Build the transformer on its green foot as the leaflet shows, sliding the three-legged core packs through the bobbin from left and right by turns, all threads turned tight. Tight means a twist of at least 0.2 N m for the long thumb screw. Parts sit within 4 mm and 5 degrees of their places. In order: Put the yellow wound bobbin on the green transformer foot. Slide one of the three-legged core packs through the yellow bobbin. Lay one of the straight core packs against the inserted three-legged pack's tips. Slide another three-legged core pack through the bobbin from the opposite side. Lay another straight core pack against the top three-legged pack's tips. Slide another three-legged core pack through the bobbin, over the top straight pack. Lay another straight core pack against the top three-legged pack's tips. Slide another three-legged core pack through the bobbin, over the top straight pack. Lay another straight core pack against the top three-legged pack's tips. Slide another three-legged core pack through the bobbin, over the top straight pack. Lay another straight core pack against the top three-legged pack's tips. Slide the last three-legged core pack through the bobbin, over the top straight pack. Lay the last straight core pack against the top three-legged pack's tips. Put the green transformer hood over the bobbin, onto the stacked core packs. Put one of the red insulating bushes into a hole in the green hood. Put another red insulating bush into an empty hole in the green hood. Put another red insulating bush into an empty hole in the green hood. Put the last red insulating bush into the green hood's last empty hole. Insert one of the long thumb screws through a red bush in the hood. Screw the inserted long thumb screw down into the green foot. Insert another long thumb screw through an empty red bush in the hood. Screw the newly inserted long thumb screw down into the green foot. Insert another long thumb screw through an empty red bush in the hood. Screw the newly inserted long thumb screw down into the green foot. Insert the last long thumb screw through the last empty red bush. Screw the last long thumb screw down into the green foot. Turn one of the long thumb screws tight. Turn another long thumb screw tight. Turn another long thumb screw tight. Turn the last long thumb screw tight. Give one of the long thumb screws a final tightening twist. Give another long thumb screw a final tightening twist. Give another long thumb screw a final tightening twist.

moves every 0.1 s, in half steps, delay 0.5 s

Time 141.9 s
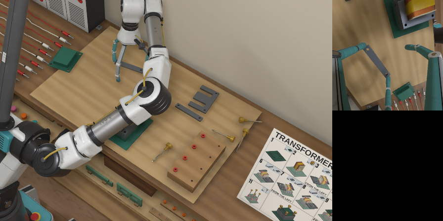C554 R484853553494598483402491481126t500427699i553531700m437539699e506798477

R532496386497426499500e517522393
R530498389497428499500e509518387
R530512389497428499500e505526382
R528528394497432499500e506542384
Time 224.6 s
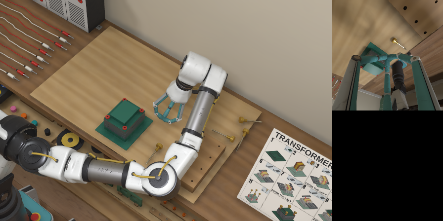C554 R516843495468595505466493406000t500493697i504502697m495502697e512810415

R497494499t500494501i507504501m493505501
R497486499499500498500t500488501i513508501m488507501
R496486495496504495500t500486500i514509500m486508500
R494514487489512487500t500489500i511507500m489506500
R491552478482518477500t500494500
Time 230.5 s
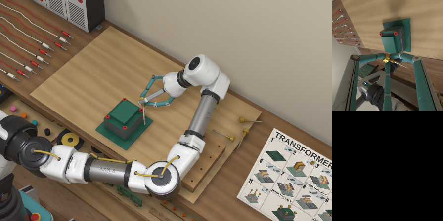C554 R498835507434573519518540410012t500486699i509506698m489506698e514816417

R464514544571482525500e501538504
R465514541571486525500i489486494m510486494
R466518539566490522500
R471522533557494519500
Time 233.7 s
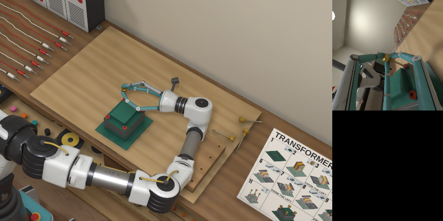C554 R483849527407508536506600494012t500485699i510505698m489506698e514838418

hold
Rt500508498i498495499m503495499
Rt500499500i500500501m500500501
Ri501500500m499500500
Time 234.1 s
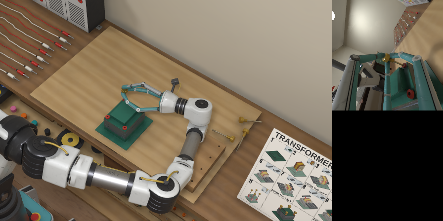C554 R483850527407508536506600494012t500485699i510505698m489506698e514838418

Rt500499500i501500500m498500500
Rt500499499i502501499m498501499
Rt500498500i503501500m497501500
Rt500492500i510505500m491504500
Ri509505501m490505501
Rt500496500m491505500
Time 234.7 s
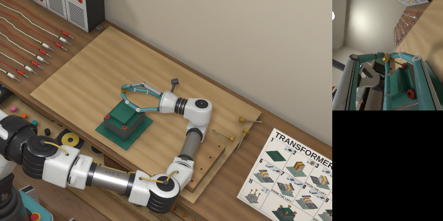C554 R483850527407508536506600494016t500483699i511506699m488507699e514838418

Rm496502500
R497496499499500498500t500496500i504503500m497502500
R498494501497500491500m499501500
R497488499493500479500
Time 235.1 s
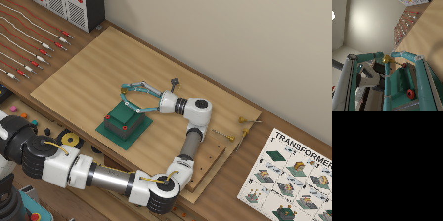C554 R483850527407508536506600494033t500476699i519511699m480511699e514838418

R497480499486500465500
R496472499480500448500e505452509
R494468500474500435500e508438516
R490468501471500425500e508430525
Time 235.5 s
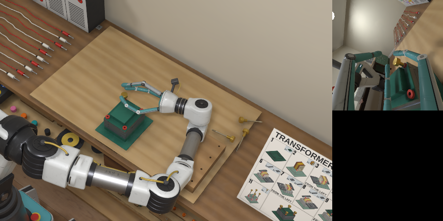C554 R483850527407509536507600494043t500472699i524514699m475514699e514837418

R487474504470500422500
R485478507471500419500
R483480506471500419500
R481484506471500419500
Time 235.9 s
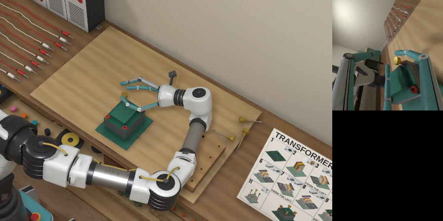C554 R483848527413537533534593484044t500472699i525514699m475515699e514830419

R479488507469500420500
R479490507471500425500e492420583
R481492506475500432500e487422574
R485494505480500446500e486438559
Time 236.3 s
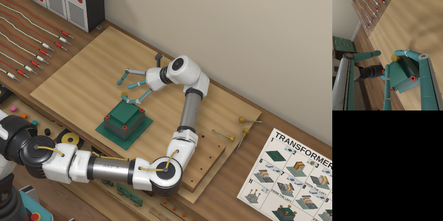C554 R483847527441577522571563470044t500472699i525514699m475515699e516818426

R490496501487500460500e490464546
R494498502492500477500e494484527
R496498499496500489500
hold
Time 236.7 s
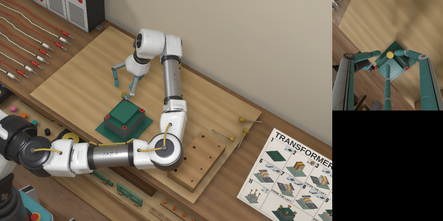C554 R483847527481598507590520462044t500472699i525514699m475515699e515804440

hold
hold
hold
hold
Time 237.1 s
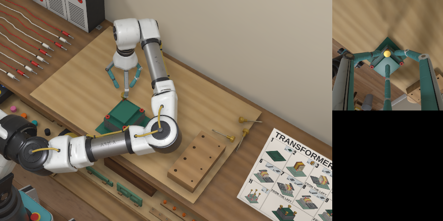C554 R483847527500600501592501462044t500472699i525514699m475515699e513798447

hold
R496498499
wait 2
R496502499500484500500
R496504499500462500500
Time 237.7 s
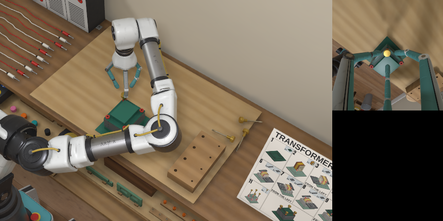C554 R483847527500600500592500462044t500472699i525514699m475515699e513798447

R496510499500430500500
R496514501500404500500e505520503
R496518501500388500500e506520498
R496518501500382500500e505518496
R496518499500380500500
R496516499500380500500
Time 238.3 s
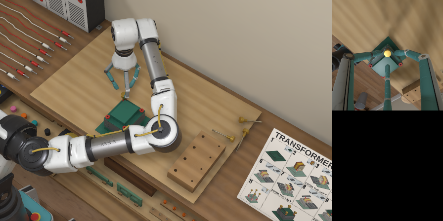C554 R482848527500600500598500480044t500472699i525514699m475515699e513800447

R496520499500380500500
R498518501500384500500
R498514501502402499500e504520499
R496510499502428499500t500502500i498499500m501499500e503512495
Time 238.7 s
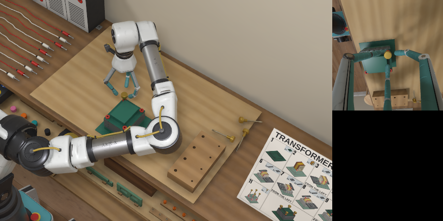C554 R482852527499600500588500547044t500472699i525514699m475515699e514802448

R496504499500458500500t500508500i493496500m506496500e501506497
Rt500512500i490494500m509495500
Rt500511500i490494500m509495500
R498498501t500505500i496497500m503498500
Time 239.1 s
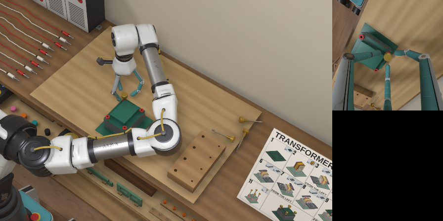C554 R482855527499600500539501592044t500472699i525514699m475515699e515807449

Rt500499500m499500500
Rt500506498i492495497m507496498
Rt500511496i486492494m513492495
Ri487493495m512493496
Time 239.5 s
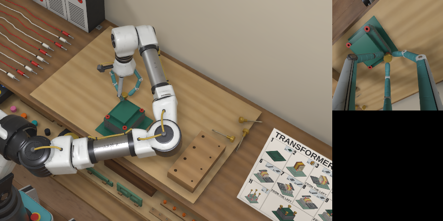C554 R482856527499600499521501598023t500483699i515509699m483510699e515807449

Rt500511496i486492494m513493495
Ri486492495
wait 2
R497496499499550498500
R497496499499598498500e499492492
R498496501499636498500
R498496501500646500500
R497496499500648500500t500511497i483493494m512491496e498486488
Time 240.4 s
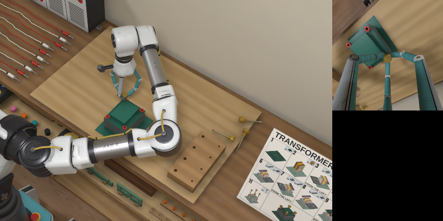C554 R482856527499600499521501598020t500485699i514508699m485509698e515807449

R497496499500648500500t500513496i481492493m514489495
R497496499499650498500t500511497i483493494m512491496
R497498499499650498500t500513496i481492493m514490494
R497498499500650500500t500515495i479491492m516489493e497488492
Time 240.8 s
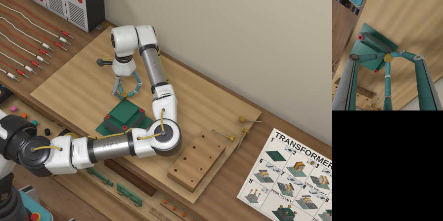C554 R482856527500600499570501571020t500485699i515507699m486509698e515806448

R497496499500648500500i478491492m517488493
R497496497500648500500
R497496497500650500500e497486491
R495496497500650500500
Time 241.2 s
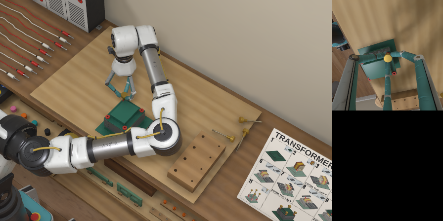C554 R482856527500600500600500490019t500485699i515507699m486509699e514803447

R495496497500650500500
R495496497498648501500e497488497
R495496497498648501500
R495496497498648501500e496482495
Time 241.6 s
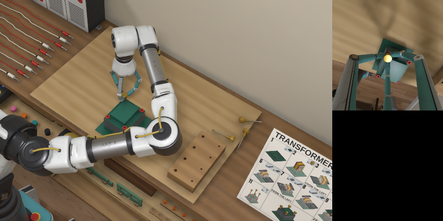C554 R482856528499600500555500417019t500485699i514507699m486508699e514801446

R494498500500650500500
R494496500500650500500
R494498500500650500500
R494496500498648501500e494480494
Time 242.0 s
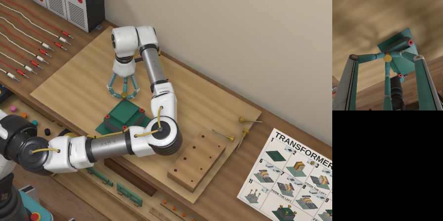C554 R482856527500600500469500405019t500484699i514507699m485508699e513798445

R494496500498648501500
R496496499498648501500
R496496499500634500500t500512496i484494494m514492495
R496496499500550500500t500504499i495498499m505497499e497496499
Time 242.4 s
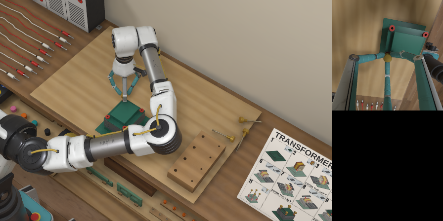C554 R482856527500600500406500465019t500485699i514507699m485508699e512795444

R496496501500456500500t500499500i501500500m499500500
R496498501500386500500t500499500m499500500
R496498501500358500500t500499500i502500500m499501500e509522501
R498498501502352499500t500499500i502501500m499502500
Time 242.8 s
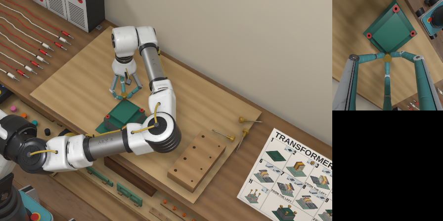C554 R482856527499600500413500550019t500485699i514507699m485508699e511791444

R497496499502350499500t500495500i506503500m496503500
R497496499500350500500t500493500i506504500m496503500e509520501
R497498499500350500500
R498498501500350500500t500498500m498502500
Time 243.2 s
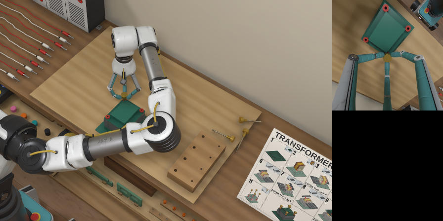C554 R482856527499600500404500529023t500482699i515508699m483508699e511793444

R498498501502350499500m499501500e506520504
R498498501502350499500
R497496499502350499500
R496496499500350500500e506518498
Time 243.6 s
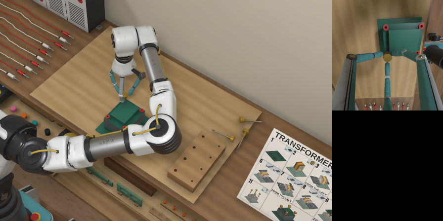C554 R482856527499600500418499443035t500476699i521511700m479511699e512796445

R497498499500350500500
R498498501500350500500
R498498501502350499500e504518501
R498496501502350499500
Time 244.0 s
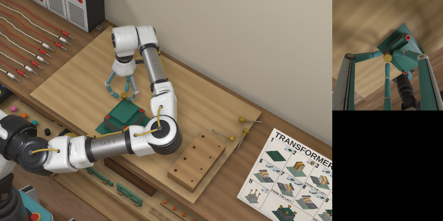C554 R482856528500600500493500400038t500475699i522512700m478512699e513799446

R496496499502352499500
R496496499500352500500e503516503
R497498499500350500500t500502500i497499500m502499500
R498498501500350500500t500508500i492496500m507496500
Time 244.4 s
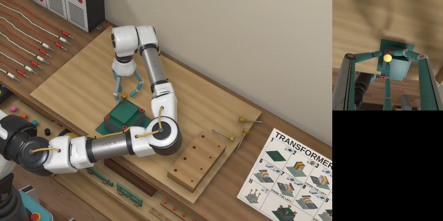C554 R482856527500600500574500432038t500475699i522512700m478512699e514802447

R498498501500350500500t500501500i498499500m502499500e503516503
R498498501500350500500t500507498i491495497m509495497
R497496499500358500500t500504500i497498500m503499500
R497498499500400500500t500503501i497498501m503499501
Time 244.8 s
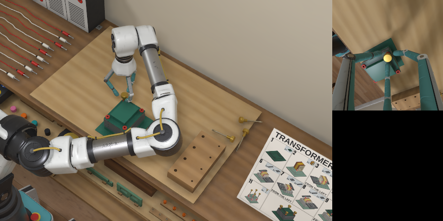C554 R482856527500600500599500515038t500475699i522512700m478512699e514804447

R497498499500448500500t500501500i497497499m503499500
Rt500507497i488492494m512494495
Rt500509496i486491494m513493494
hold
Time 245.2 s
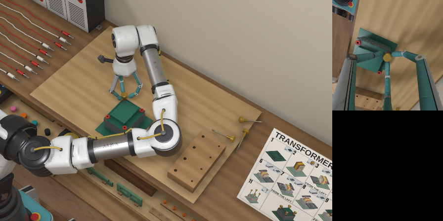C554 R482856528499600500550500587023t500481698i515509698m485508698e515807449

R497496499500508500500
R497496499499550498500i487491495e499492492
R497496499499598498500m513493495
R496496499499632498500t500509497i485492494
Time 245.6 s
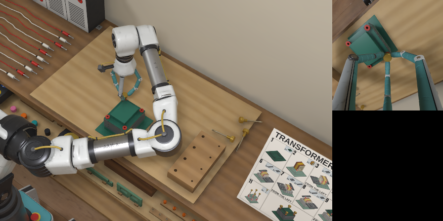C554 R482856528499600500519501598020t500483699i514509699m486508699e515808449

R496496499500644500500t500510496i482491493m514491494e499488490
R496496499500648500500m514490494
R496496499500650500500t500510497
R496496499500650500500e497488492
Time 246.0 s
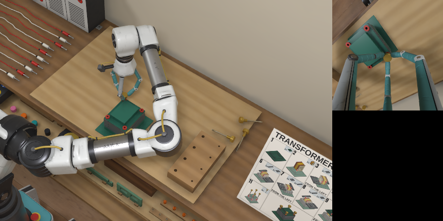C554 R483856528500600499534501594020t500483698i515508699m487509698e515807449

R496496499500650500500t500511497i481491493m516490494
R496496499499650498500t500512496i481490492m517489493
R496496501499650498500e497486492
R496496501500650500500
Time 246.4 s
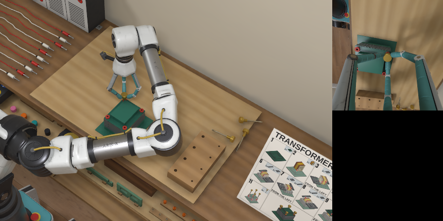C554 R482856527500600499593501536020t500483698i514508698m487508698e514804448

R496496501500650500500
R498496501500650500500e497486491
R498496501500650500500
R498496501499650498500
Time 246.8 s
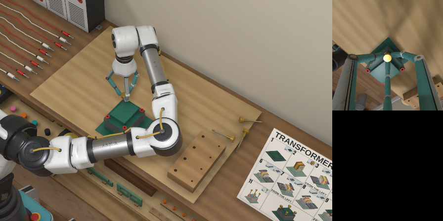C554 R482856527500600500586500450019t500483698i514508698m487508698e514802447

R498496501500650500500e497486492
R498496501500650500500
R498496501500650500500
R498496501499650498500e496484493
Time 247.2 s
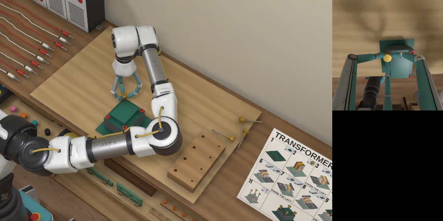C554 R482856527499600500515500401019t500483698i513508698m486508698e513799446

R498496501499650498500
R498496501499650498500
R498496501500650500500e496484489
R498496501500650500500
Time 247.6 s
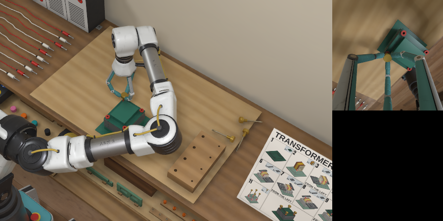C554 R482856527499600500432500427019t500484698i514508698m486508698e512796445

R497496499500632500500t500508498i485492495m513491495
R497496499500550500500t500503499i495498498m505497498
R497496499500454500500t500499500i500501500m500501500e503508497
R497496499500386500500i501501500m499501500
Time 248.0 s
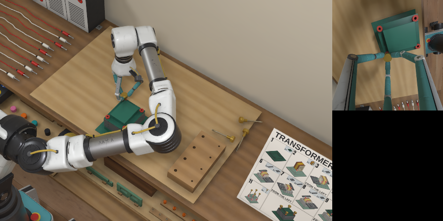C554 R482856528500600500400500507019t500483698i514508698m487508698e511793444

R498496501500358500500t500499500i502500500m499501500
R498498501500352500500t500498500i502500500m498501500e509522501
R497498499500350500500t500496500i503501500m497502500
R497498499500350500500t500498500
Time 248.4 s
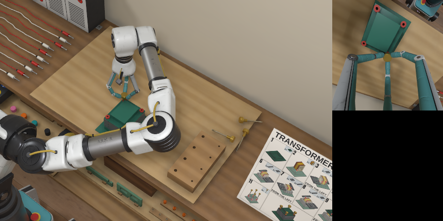C554 R482856528500600500421500561021t500482698i514509699m486508698e511792444

R496498499502350499500t500498500i504502500m497502500e507520502
R497498499502350499500t500498501m497502501
R497498499502350499500t500497501
R497498499500350500500i502501501m498501501e505518503
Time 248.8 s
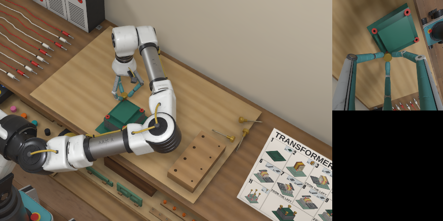C554 R482856528499600500401499484026t500480698i517510699m484510699e512795445

R496498501500350500500
R496496499500350500500m499500500
R496496499502352499500e504518505
R498498501502352499500t500499501
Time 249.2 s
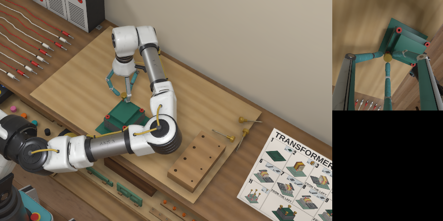C554 R482856527500600500451500413034t500477699i521512699m480512699e513798445

R497498499502350499500
R497498499500350500500e504518501
R497498499500350500500
R498498501500350500500
